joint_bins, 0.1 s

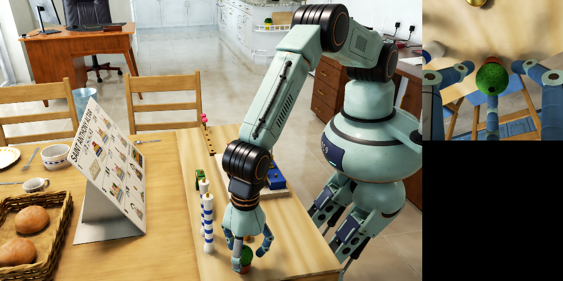R joints -37 55 73 -6 46 -79, 474 374 61, 0 0 -100, -49 87 0, 59, tips 0 -37 147, 33 19 146, -32 19 147. Torso joints 284. Base. Camera 636 922 663, -15 -87 -47, -98 18 -2

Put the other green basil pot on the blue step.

128 128 128 128 128 128 101 128 131 128 126 127 128 130 127 128 128 128 128 128
